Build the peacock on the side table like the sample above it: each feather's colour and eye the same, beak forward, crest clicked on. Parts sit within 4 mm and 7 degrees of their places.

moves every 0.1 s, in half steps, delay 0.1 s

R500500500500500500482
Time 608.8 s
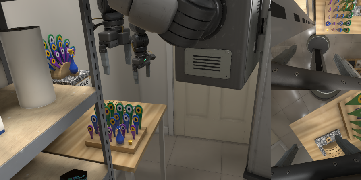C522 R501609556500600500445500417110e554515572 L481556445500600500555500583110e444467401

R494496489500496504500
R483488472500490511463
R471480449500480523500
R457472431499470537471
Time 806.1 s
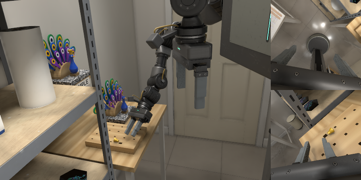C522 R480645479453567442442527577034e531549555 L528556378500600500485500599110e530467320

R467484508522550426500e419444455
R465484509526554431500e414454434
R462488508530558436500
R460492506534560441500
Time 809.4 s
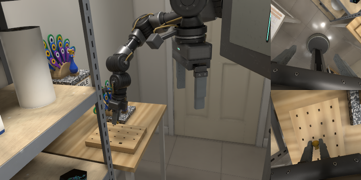C522 R465635502469595503529507595019e515532546 L528556378500600500485500599110e530467320

R505446590510486556500
R506454585509486554500e619508597
R506464581508488550500e616522577
R507470587509488548500e605524559
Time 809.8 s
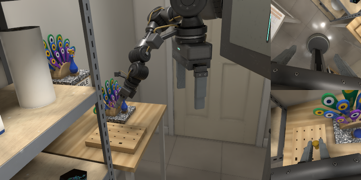C522 R466625519436577505517508598019e537532566 L528556378500600500485500599110e530467319

R505474588509488548500e585526539
R505480594510488550500e566532523
R507486606511488553500e548538510
R509494605512488551500
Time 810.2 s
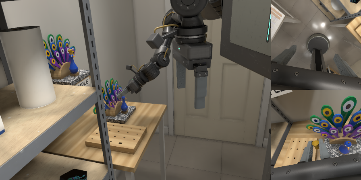C522 R468620538415552503507506600019e552537572 L528556378500600500485500599110e530467319

R509504595512488543500
R507514566507492530500
R506522540504494518500
R502520516503498509500
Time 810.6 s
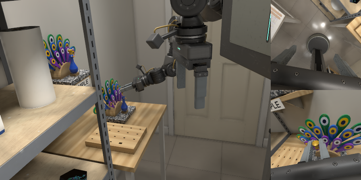C522 R470621555404528499500501600019e554545570 L528556378500600500485500599110e530467320

R501510504501500504500
hold
hold
R500500500
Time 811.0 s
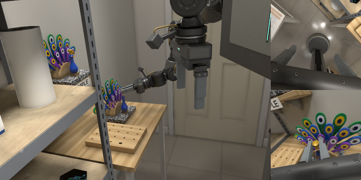C522 R470623556403526499499500600019e554547569 L528556378500600500485500599110e530467320

R500504500
R500508500501500497500
R502510499503500497500
R502508499
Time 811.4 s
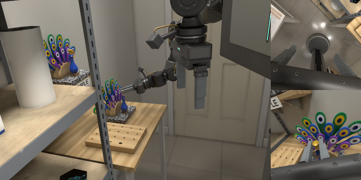C522 R470624557404527499499500600019e554548568 L528556378500600500485500599110e530467320

R502510499
R500510500
R500508500
R500506500
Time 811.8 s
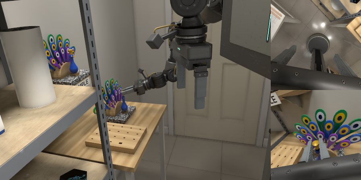C522 R470626556404527500499499600019e554549568 L528556378500600500485500599110e530467320

R500504500
hold
hold
hold
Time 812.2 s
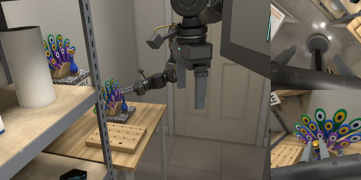C522 R470626557404527500499499600019e554550567 L529556378500600500485500599110e530467320

R500502500
R500498500
R500494500
R498494501
R496496500
R497502499
